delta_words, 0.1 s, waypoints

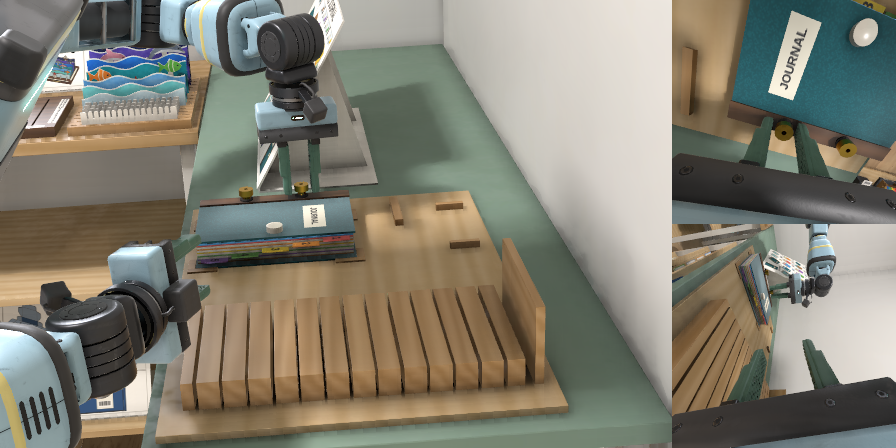R -176 484 1065, 31 8 95, -9 -99 11, 45. L -81 563 1513, 0 100 -1, -99 0 -14, 28. Base. Camera 628, -2 38 92, 100 5 0

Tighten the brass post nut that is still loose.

R right 0 cw 1 L up 1 tipaway 0 close 28 B500500500
